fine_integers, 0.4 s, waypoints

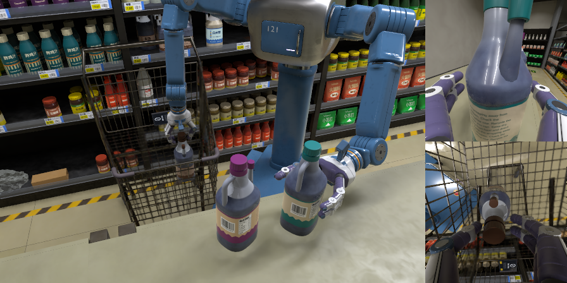R 445 -298 718, -11 -9 -99, 67 -74 -1, 49, tips 0 -33 145, 12 32 147, -12 32 147. L 792 278 979, 90 -44 -3, -44 -90 0, 112, tips 0 65 146, 12 -64 146, -12 -64 147. Camera 1337 375 1499, -70 -41 -59, -49 87 -3
44513,-29823,71818,28796,11187,-2174,4859,0,-3337,14537,1152,3235,14661,-1151,3229,14679,79193,27795,97852,20014,-4577,19443,11197,0,6488,14563,1152,-6416,14648,-1152,-6421,14676

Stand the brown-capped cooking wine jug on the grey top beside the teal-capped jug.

44527,-29817,71805,28787,11188,-2171,1489,0,-1795,14498,1152,1723,14613,-1152,1718,14631,79214,27791,97852,20011,-4578,19444,11159,0,6471,14564,1152,-6388,14657,-1152,-6393,14685
